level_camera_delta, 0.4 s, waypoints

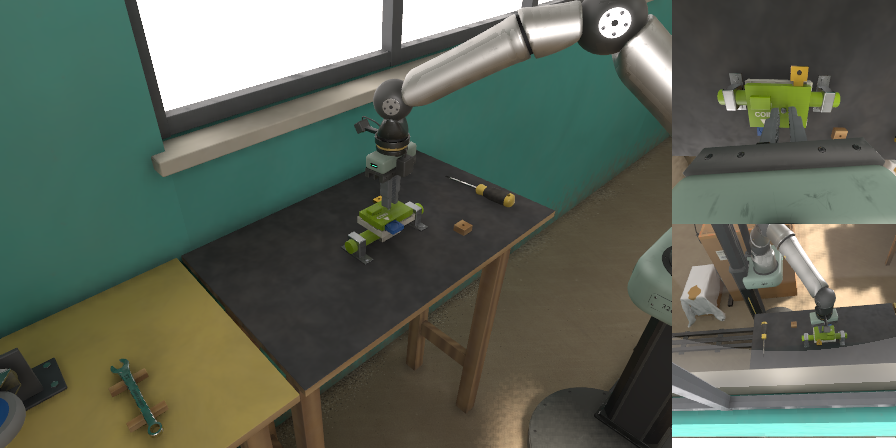R 99 553 858, 0 100 0, 69 0 73, 13. Camera 1513, -2 58 81, 100 3 0

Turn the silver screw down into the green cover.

R500500501500398500500
